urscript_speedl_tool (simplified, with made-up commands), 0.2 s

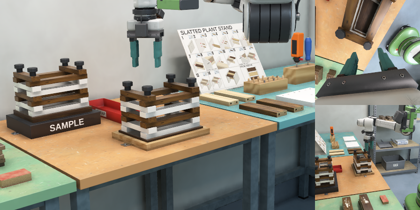R -38 232 1488, 0 100 0, 96 0 -28, 56. Base. Camera 1280, -1 23 97, 100 3 0

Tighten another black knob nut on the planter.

speedl(in_tool([-0.003, 0.003, -0.075, 0.00, 0.00, 0.00]), a=5)
rq_move(104)
set_base([0.000, 0.000, 0.00])
